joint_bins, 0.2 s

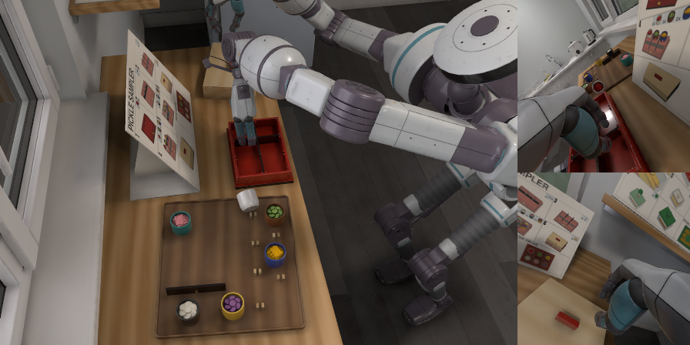R joints 37 68 45 116 58 -105 28, 542 -670 169, 6 -3 -100, 88 -48 6, 27, tips 22 34 153, 30 82 155, 6 82 154. L joints 148 -21 -106 69 104 -115 154, 638 -294 57, -4 7 -100, -28 -96 -6, 20, tips 21 -38 153, 30 -78 155, 5 -78 155. Torso joints 278. Base. Camera 1027 670 1102, -27 -59 -76, -91 41 0

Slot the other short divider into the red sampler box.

128 129 127 128 128 128 129 60 128 128 128 128 128 128 128 128 128 141 132 126 127 136 128 120 45 128 128 128 128 128 128 128 128 128 128 128 128 128
